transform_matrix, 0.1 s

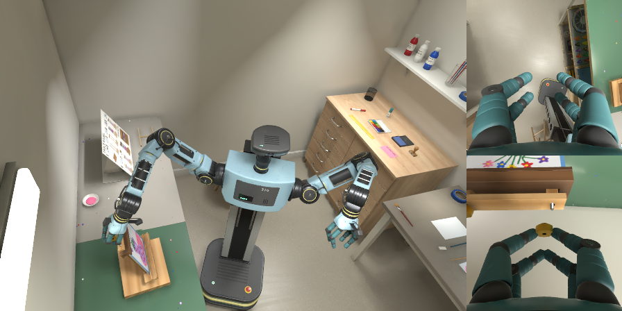R 462 -548 450, 22 -40 -89, 87 50 -1, 18, tips 18 -17 130, 19 17 130, -19 5 126, -19 -5 126. L 341 336 551, 31 0 -95, 26 -96 9, 36, tips 19 26 131, 19 -26 131, -19 -26 131, -19 26 131. Base. Camera 1033 -101 1589, -71 -2 -70, -15 98 12
right matrix: -0.445 0.868 0.220 0.462 0.770 0.496 -0.400 -0.548 -0.457 -0.009 -0.890 0.450; gripper: 0.018; thumb: 0.018 -0.017 0.130; index: 0.019 0.017 0.130; middle: -0.019 0.005 0.126; ring: -0.019 -0.005 0.126
left matrix: 0.916 0.256 0.309 0.341 0.270 -0.963 -0.003 0.336 0.296 0.086 -0.951 0.551; gripper: 0.036; thumb: 0.019 0.026 0.131; index: 0.019 -0.026 0.131; middle: -0.019 -0.026 0.131; ring: -0.019 0.026 0.131
base: 0.000 0.000 0.000

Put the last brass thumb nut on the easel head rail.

right matrix: -0.445 0.866 0.227 0.466 0.774 0.500 -0.390 -0.530 -0.451 0.002 -0.892 0.446; gripper: 0.003; thumb: 0.018 0.010 0.116; index: 0.020 -0.024 0.103; middle: -0.019 -0.021 0.108; ring: -0.019 0.021 0.108
left matrix: 0.916 0.256 0.308 0.340 0.270 -0.963 -0.003 0.336 0.296 0.086 -0.951 0.551; index: 0.019 -0.027 0.131; middle: -0.019 -0.026 0.132
